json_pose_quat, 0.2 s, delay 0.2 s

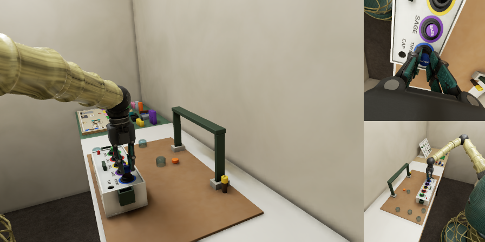R 614 -314 155, 1 -2 -100, 100 -7 1, 21. Base. Camera 435 -1068 538, 45 84 -30, 87 -48 -5
{"arm": {"position": [0.614, -0.314, 0.155], "rotation": [0.010, 0.731, 0.682, -0.003], "gripper": 0.021}, "base": [0.000, 0.000, 0.000]}

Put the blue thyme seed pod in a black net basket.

{"arm": {"position": [0.613, -0.314, 0.136], "rotation": [0.010, 0.731, 0.683, -0.002], "gripper": 0.020}}
